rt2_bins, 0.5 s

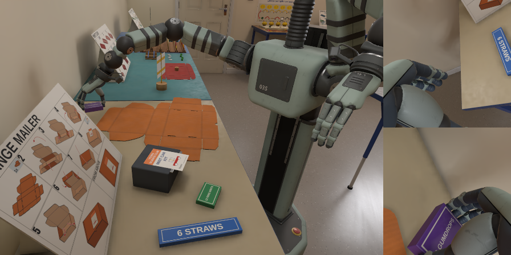R 608 -490 880, 3 0 -100, 98 -19 3, 64, tips 13 2 105, 18 78 106, 3 79 105, -11 79 102. L 420 306 1082, 0 0 -100, -100 0 0, 81, tips 13 10 103, 18 -89 104, 3 -89 105, -11 -90 102. Base. Camera 906 445 1318, -58 -65 -50, -76 65 4

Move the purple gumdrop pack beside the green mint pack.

0 97 216 138 128 128 159 98 128 128 128 128 128 128 129 127 128 129 129 128 128 128 128 128 128 128 0 128 128 128 128 128 128 128 128 128 128 128 128 128 128 128
